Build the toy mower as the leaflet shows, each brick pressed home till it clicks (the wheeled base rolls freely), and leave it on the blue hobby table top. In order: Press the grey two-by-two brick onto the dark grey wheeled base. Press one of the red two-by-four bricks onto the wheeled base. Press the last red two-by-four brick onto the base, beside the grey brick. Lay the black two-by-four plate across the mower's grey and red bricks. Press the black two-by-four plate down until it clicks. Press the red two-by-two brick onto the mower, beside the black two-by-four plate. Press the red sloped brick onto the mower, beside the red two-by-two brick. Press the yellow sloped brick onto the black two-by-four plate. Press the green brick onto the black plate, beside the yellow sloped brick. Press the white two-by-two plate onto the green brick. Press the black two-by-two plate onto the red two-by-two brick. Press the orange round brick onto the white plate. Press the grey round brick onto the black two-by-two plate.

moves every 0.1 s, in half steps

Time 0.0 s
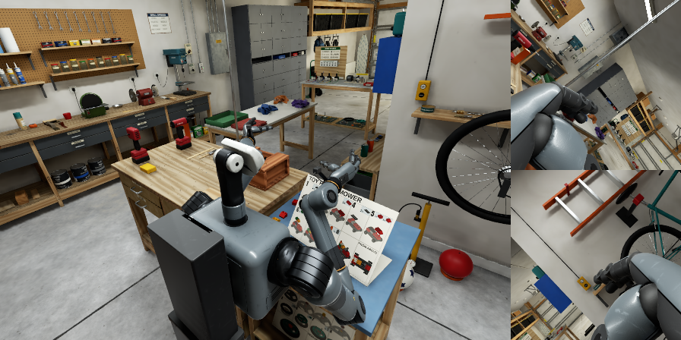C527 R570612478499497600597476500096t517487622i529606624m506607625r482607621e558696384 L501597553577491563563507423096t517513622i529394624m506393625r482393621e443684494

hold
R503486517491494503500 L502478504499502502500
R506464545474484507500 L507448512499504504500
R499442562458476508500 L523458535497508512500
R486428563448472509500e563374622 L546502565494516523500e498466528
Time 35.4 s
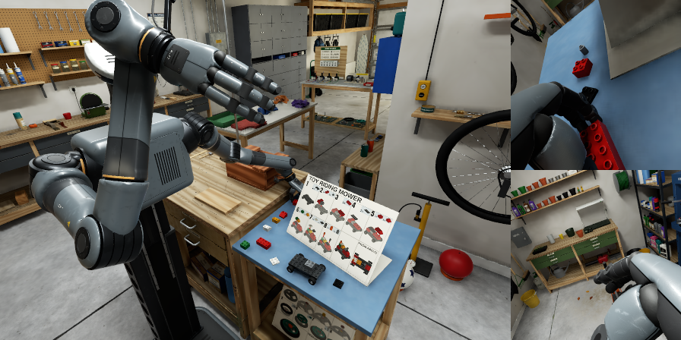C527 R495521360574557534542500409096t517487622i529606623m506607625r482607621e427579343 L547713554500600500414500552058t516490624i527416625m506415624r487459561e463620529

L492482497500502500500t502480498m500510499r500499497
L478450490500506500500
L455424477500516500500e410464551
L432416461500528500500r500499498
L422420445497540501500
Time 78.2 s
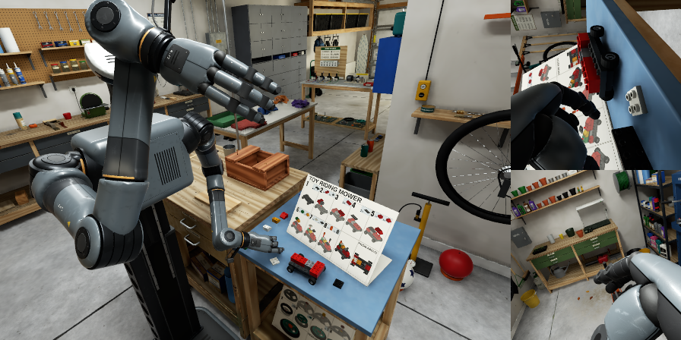C527 R495521360574557534542500409096t517487622i529606623m506607625r482607621e427579343 L504703464545556569413511549058t517504624i528403625m506457575r487460567e442633519

hold
hold
L506514509t500498500i500503500
L510528517500502500500t500497501i500505501
L510530517t500499500i500502500
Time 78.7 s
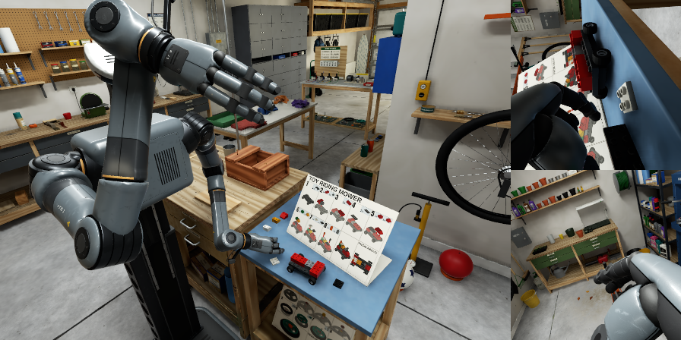C527 R495521360574557534542500409096t517487622i529606623m506607625r482607621e427579343 L505706467546556569414510549054t517502624i528407625m506457575r487460567e443633519

L507526512t500497500i500504500
L504520508t500491501i499509501m500500498r500500498
L502512504t500501500i500499500m500499500r500501500
Lt500503499m500500501r500500501
L500502500t500504499r500500501
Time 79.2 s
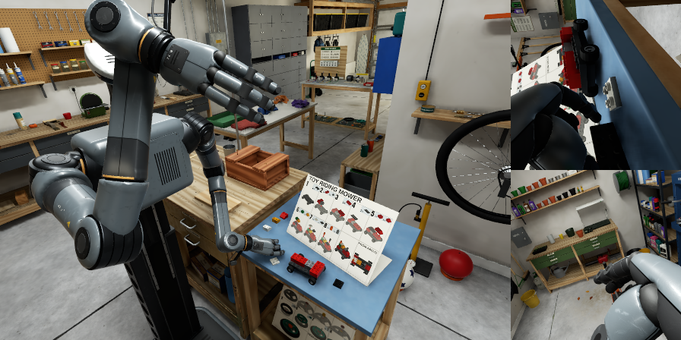C527 R495521360574557534542500409096t517487622i529606623m506607625r482607621e427579343 L506710468546556569414510549052t517501624i528408625m506456575r487460567e444634519

hold
Li500499500
Lt500498500i500502500
Lt500496500i500504500
hold
Lt500496500i500504500
Lt500496500i500504500
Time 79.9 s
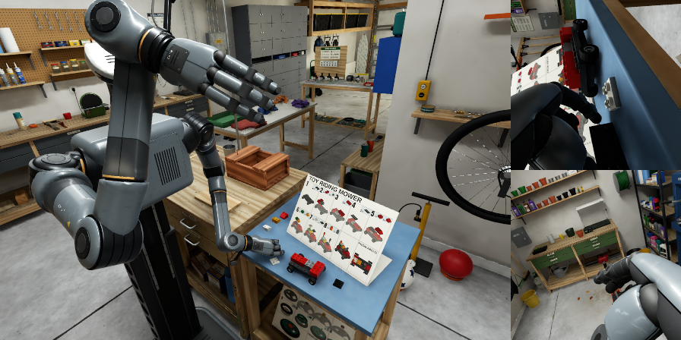C527 R495521360574557534542500409096t517487622i529606623m506607625r482607621e427579343 L506710468546556569414510549047t517497624i527411625m506457575r487460567e444634518

Li500504500
Lt500497500i500504500
Lt500497500i500504500
Li500504500
Lt500501500i500500499
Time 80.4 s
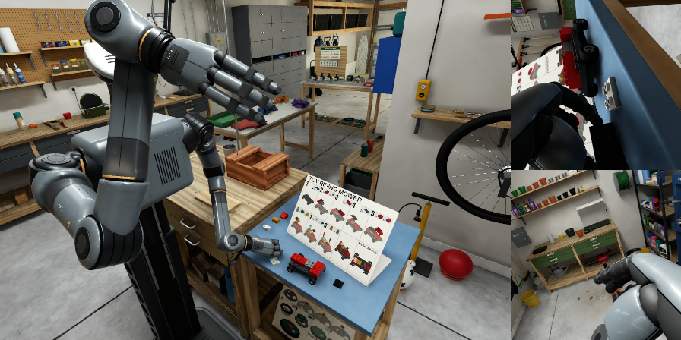C527 R495521360574557534542500409096t517487622i529606623m506607625r482607621e427579343 L506710468546556569414510549041t517494624i527416625m506457575r487460567e444634518

Lt500495500i499505500m500500499r500500499
Lt500489500i499511499m500500497r500500497
Lt501484499i499515499
Lm500500497r500500497
Lt502484499i499516498m500500497r500500497
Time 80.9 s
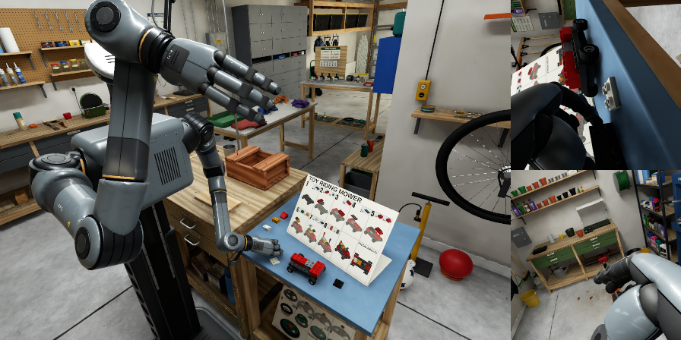C527 R495521360574557534542500409096t517487622i529606623m506607625r482607621e427579343 L506710468546556569414510549038t516492624i527418625m506456572r487460563e444634518

Lm500500497r500500497
Lm500500497r500500497
L500498500m500500497r500500497
L500496500
L500492500t503484499m500500497r500499498
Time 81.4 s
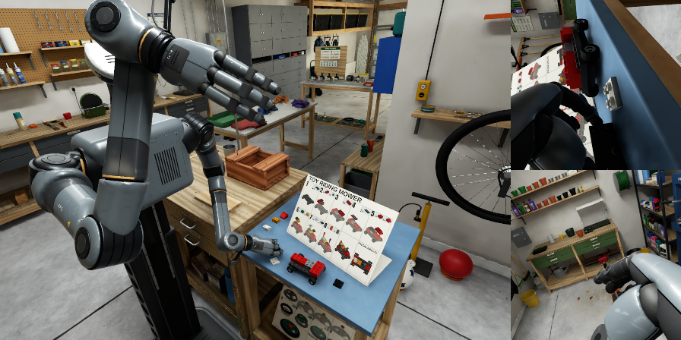C527 R495521360574557534542500409096t517487622i529606623m506607625r482607621e427579343 L506710468546556569414510549038t516492624i527418625m506456567r487460559e444634519

L500486500
L502478497499500502500
L513460485497500505500m500499498r500499499
L528442469491500510500e514490512
L550428451485500519500e524494507
